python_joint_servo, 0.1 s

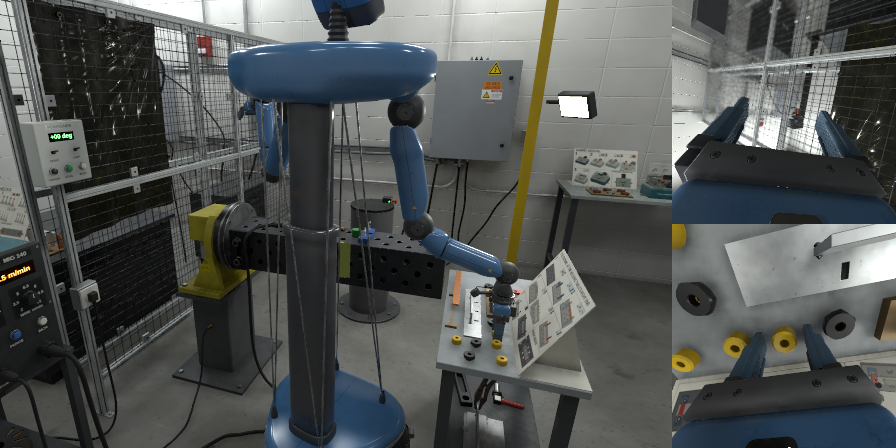R joints 71 4 68 0 -71 5, 192 -548 14, 0 0 -100, 97 24 0, 54. L joints 60 35 135 1 -105 0, 346 676 670, 46 78 -42, -86 50 0, 94. Torso joints 769. Base. Camera -1107 -709 791, 81 50 -31, 53 -85 1
right.servo_j([1.246, 0.068, 1.179, -0.002, -1.247, 0.081])
right.gripper.move(0.054)
left.servo_j([1.052, 0.613, 2.357, 0.011, -1.835, 0.001])
left.gripper.move(0.094)
torso.move(0.769)
base.move(0.000, 0.000, 0.000)

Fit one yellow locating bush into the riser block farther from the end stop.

right.servo_j([1.246, 0.069, 1.176, -0.002, -1.246, 0.081])
right.gripper.move(0.014)
base.move(0.000, 0.000, -0.001)
